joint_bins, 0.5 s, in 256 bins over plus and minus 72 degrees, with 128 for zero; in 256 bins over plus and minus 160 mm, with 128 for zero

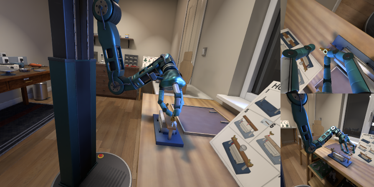R joints -3 7 122 -63 -89 -129, 450 -144 117, 22 -45 -87, -27 82 -50, 26, tips 0 -46 153, 8 4 149, -8 5 150. Torso joints 645. Base. Camera 463 -604 309, -28 92 -29, 94 32 9

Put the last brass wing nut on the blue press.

128 126 126 128 130 132 19 128 128 128 128 128 128 128 128 128 128 128 128 128
